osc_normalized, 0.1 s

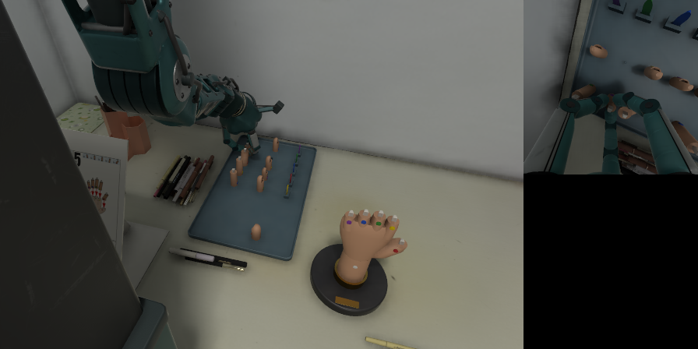R 485 -6 33, 24 -9 -97, -96 14 -25, 9, tips 0 -12 151, 11 6 151, -12 7 151. Base. Camera -163 -214 553, 72 19 -67, 28 -96 3

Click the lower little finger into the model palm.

[-0.001, 0.000, 0.018, 0.000, 0.000, 0.000, 0.84, 0.000, 0.000, 0.000, 0.000, 0.000, 0.000, 0.000, 0.000, 0.000, 0.000, 0.000, 0.000]
